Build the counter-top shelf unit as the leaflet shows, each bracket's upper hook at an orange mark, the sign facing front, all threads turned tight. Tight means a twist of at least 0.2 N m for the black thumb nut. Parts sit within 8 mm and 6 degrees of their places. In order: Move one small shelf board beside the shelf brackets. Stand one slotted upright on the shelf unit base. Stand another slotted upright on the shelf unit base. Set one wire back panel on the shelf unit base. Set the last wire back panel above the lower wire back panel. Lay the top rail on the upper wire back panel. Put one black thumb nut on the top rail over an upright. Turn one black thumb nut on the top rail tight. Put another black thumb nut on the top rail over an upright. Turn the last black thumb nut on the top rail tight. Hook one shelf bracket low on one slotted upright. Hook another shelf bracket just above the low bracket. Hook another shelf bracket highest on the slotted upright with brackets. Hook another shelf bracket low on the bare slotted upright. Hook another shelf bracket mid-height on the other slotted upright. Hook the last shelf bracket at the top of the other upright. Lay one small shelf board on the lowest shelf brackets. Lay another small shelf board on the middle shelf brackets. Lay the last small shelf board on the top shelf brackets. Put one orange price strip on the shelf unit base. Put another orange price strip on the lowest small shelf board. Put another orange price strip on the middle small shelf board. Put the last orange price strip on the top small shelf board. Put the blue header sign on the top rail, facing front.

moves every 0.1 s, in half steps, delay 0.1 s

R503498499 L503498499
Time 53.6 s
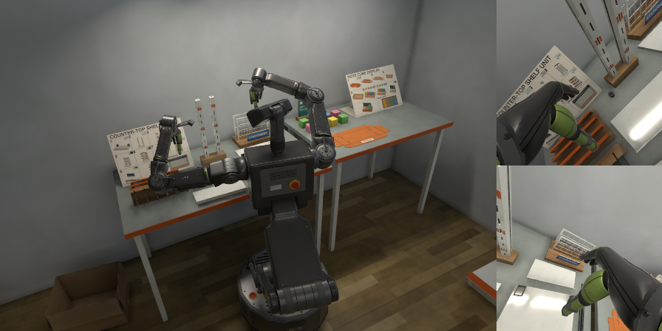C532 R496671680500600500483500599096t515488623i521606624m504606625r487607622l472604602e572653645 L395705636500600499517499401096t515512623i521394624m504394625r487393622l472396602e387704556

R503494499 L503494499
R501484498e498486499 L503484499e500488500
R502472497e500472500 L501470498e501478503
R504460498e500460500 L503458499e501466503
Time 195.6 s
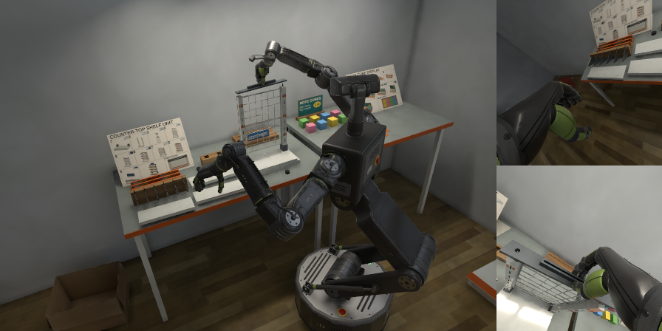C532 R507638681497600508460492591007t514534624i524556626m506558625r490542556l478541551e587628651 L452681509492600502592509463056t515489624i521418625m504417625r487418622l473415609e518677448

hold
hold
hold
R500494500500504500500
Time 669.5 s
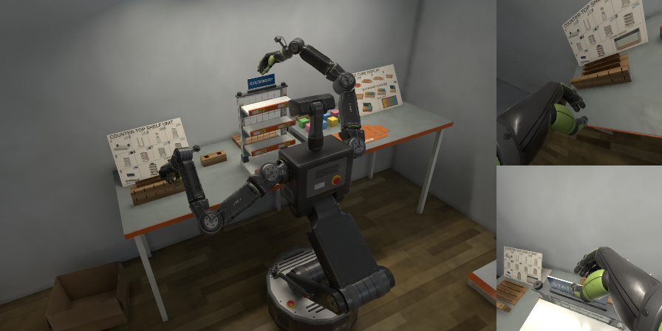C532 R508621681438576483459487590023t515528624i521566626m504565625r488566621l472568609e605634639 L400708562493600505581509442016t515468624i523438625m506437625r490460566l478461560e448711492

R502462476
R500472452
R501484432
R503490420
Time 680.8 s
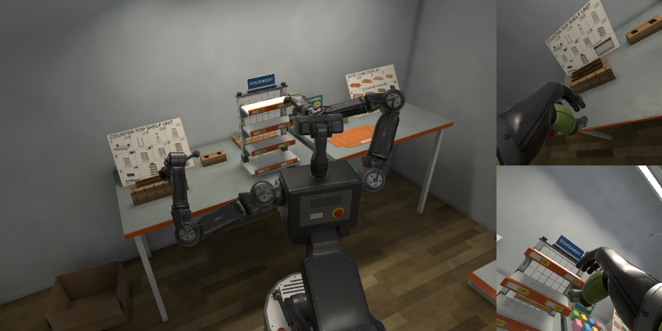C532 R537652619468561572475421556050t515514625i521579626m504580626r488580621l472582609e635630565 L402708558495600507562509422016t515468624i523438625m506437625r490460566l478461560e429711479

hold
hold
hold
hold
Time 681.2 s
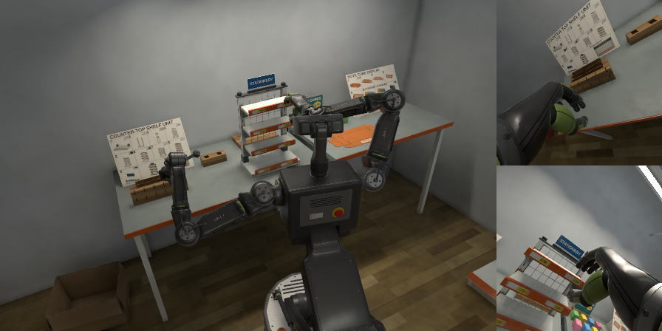C532 R537652619468561572475421556050t515514625i521579626m504580626r488580621l472582609e635630565 L402708558495600507562509422016t515468624i523438625m506437625r490460566l478461560e429711479

hold
hold
hold
hold
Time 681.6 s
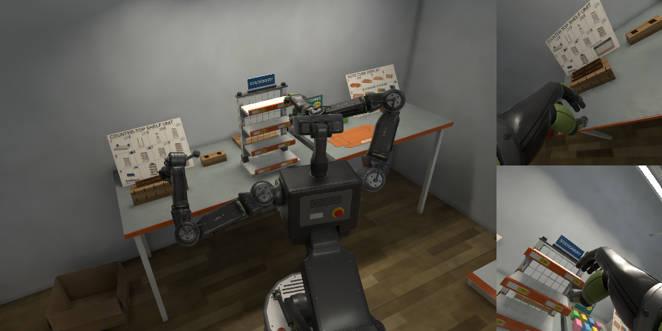C532 R537652619468561572475421556050t515514625i521579626m504580626r488580621l472582609e635630565 L402708558495600507562509422016t515468624i523438625m506437625r490460566l478461560e429711479

done
